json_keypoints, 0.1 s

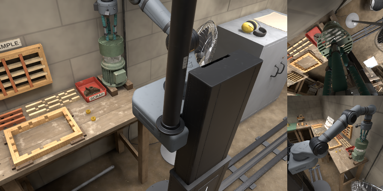R 670 -24 334, 0 -1 -100, 20 -98 1, 30. Base. Camera -424 538 915, 63 -45 -64, -58 -81 1
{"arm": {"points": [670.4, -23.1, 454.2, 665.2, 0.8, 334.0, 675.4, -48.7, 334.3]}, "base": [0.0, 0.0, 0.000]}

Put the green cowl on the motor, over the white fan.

{"arm": {"points": [669.2, -24.8, 426.2, 665.7, -4.9, 306.1, 674.0, -45.7, 306.3]}, "base": [0.1, 0.0, 0.000]}
